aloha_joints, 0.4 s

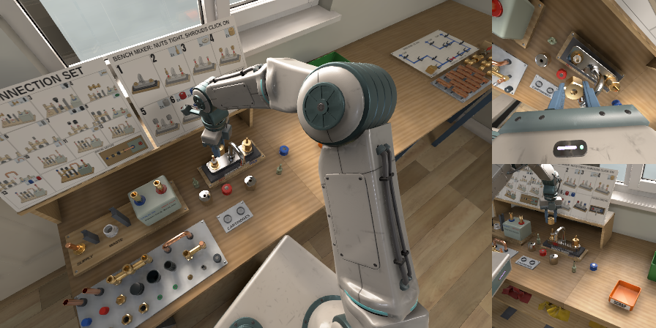R joints -52 46 30 86 -26 55 -26, 247 551 193, -1 0 -100, 90 43 -1, 33. Torso joints 589. Base. Head 41 58. Camera -25 196 798, 40 35 -85, 66 -75 0
[-0.905, 0.808, 0.523, 1.498, -0.446, 0.961, -0.458, 0.30, 0.589, 0.000, 0.000, 0.000, 0.718, 1.012]

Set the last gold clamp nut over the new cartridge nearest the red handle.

[-0.952, 0.989, 0.539, 1.358, -0.548, 0.934, -0.672, 0.21, 0.589, 0.000, 0.000, 0.000, 0.716, 1.011]
